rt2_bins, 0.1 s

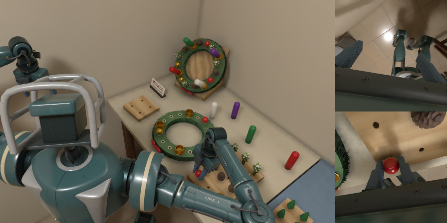R 227 -372 846, -17 18 -97, -76 -65 1, 30. L 302 286 1084, 0 0 -100, 0 -100 0, 110. Base. Camera -351 -334 1716, 72 12 -68, 19 -98 2

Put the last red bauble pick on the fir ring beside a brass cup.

0 128 128 130 128 128 128 191 128 128 128 128 128 128 0 128 128 128
